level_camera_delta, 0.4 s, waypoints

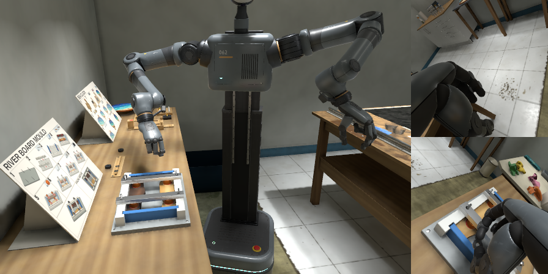R -199 477 1045, 1 100 2, 42 1 -91, 3, tips 17 31 108, 25 56 108, 6 44 65, -13 42 58. L 479 373 887, 0 100 -1, -83 0 55, 39, tips 17 -19 124, 26 -75 125, 6 -74 125, -13 -40 66. Base. Camera 590, -1 36 93, 100 2 0

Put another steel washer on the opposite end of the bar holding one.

R567506435499522501497t501503498i500498499m500500500r500499501 L501501499500500500499t500501500i500499500m500500500r500500500
